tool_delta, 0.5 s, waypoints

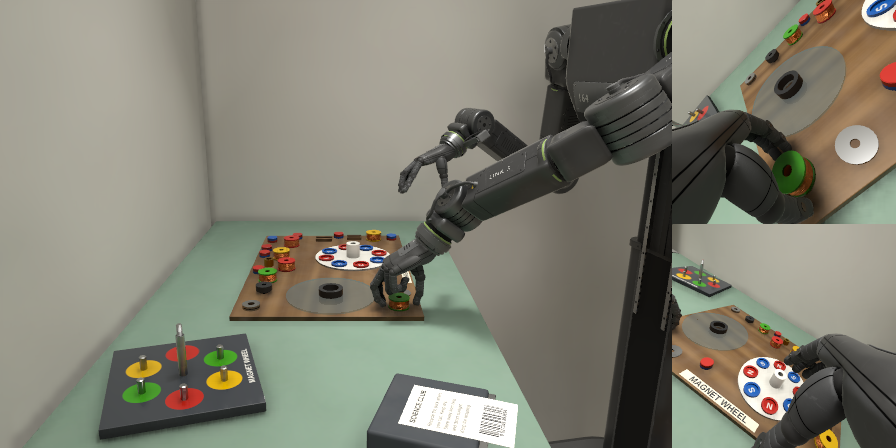R 197 273 1215, -15 93 -32, -97 -20 -12, 81, tips 13 -10 103, 18 89 104, 3 90 105, -11 90 102, -24 88 86. L 111 405 929, 0 100 0, 100 0 -3, 47, tips 13 -10 105, 20 -69 105, 5 -69 105, -8 -34 55, -18 -32 50. Base. Camera 430, 0 27 96, 100 1 0

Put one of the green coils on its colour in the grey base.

R500500500 L501500504500500500501t500500500i500500499m500500500r500500500l500500500
